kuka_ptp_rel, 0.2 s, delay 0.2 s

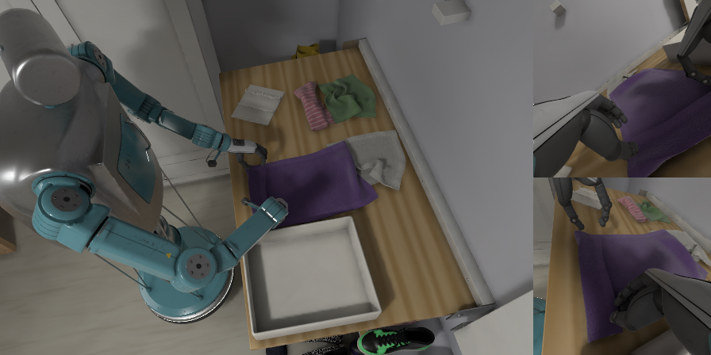R joints 54 28 -77 69 77 -51 -1, 459 -116 812, -40 4 -91, 71 64 -29, 12, tips 15 34 124, 21 60 125, 4 61 126. L joints 12 20 -44 105 -15 -58 57, 452 92 851, 23 -13 -97, -97 -2 -23, 39, tips 15 -20 125, 21 -73 125, 4 -74 125. Torso joints 394. Base. Camera 465 -670 1915, 1 55 -84, 98 -18 -11

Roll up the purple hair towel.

R: PTP_REL {A1 0.08, A2 3.38, A3 -1.91, A4 7.79, A5 -7.61, A6 3.63, A7 12.23}
R: GRIP(23.1)
R: SET_thumb({thumb_x 0.0, thumb_y -1.8, thumb_z -0.1})
R: SET_index({index_x 0.2, index_y 1.7, index_z -0.1})
R: SET_middle({middle_x 0.0, middle_y 1.9, middle_z -0.2})
L: PTP_REL {A1 -0.74, A2 0.17, A3 -0.09, A4 0.79, A5 -0.54, A6 -0.21, A7 0.19}
L: GRIP(39.0)
